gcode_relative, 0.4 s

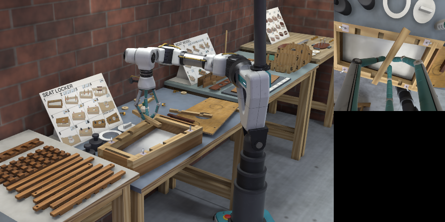R 503 -108 170, -2 -1 -100, -87 -50 2, 23, tips 0 -20 200, 12 9 199, -15 10 199. Base. Camera 700 1793 971, -14 -92 -37, -99 15 1

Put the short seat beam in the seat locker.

G91 G1 X48.7 Y79.4 Z-24.5 A0.2 B0.1 C9.9 S7.8
